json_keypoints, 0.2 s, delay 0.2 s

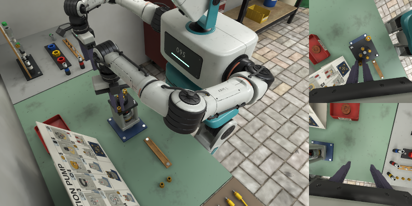R 377 -361 192, 0 0 -100, 4 -100 0, 77. L 400 -51 182, 0 -1 -100, -95 30 0, 14. Base. Camera 574 458 815, -36 -54 -76, -82 57 -1
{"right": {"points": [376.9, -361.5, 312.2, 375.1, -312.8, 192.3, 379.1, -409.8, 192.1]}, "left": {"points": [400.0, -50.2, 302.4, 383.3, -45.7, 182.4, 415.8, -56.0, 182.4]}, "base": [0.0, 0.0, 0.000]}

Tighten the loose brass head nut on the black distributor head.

{"right": {"points": [377.1, -360.9, 312.3, 375.2, -312.3, 192.4, 379.1, -409.3, 192.3]}, "left": {"points": [400.4, -47.9, 302.4, 397.7, -38.7, 182.4, 404.0, -57.8, 182.4]}, "base": [-0.1, 0.0, 0.000]}
